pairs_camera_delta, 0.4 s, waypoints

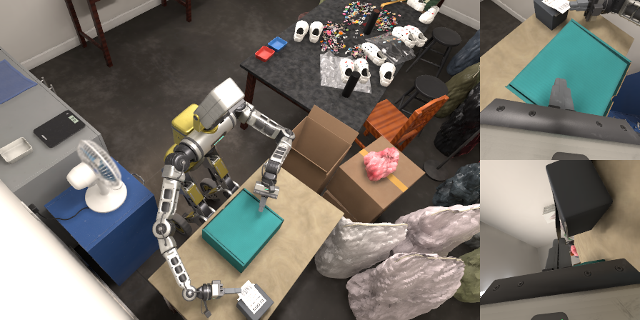R -7 562 1413, 98 3 20, -19 48 86, 0. L 98 228 1530, -24 94 25, -96 -26 7, 0. Base. Camera 1576, 9 -55 -83

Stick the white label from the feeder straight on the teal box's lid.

R: position x=+14 y=-82 z=-77 rotation rx=+19.4 ry=-17.0 rz=+8.9 grip=+1 | L: position x=+0 y=-1 z=+0 rotation rx=+0.1 ry=+0.1 rz=+0.0 | base forward=+0 left=+0 turn_left=+0.0
